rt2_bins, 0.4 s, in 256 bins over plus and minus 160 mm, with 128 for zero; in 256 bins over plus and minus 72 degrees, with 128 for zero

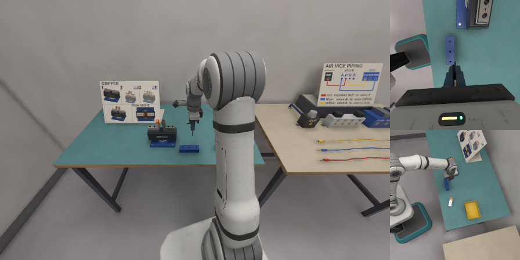R 569 -29 170, 3 4 -100, 98 -19 2, 4. Base. Head -17 41. Camera 4 126 669, 72 -21 -66, -29 -96 0

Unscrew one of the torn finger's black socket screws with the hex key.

0 165 162 147 125 129 100 254 128 128 128 128 128
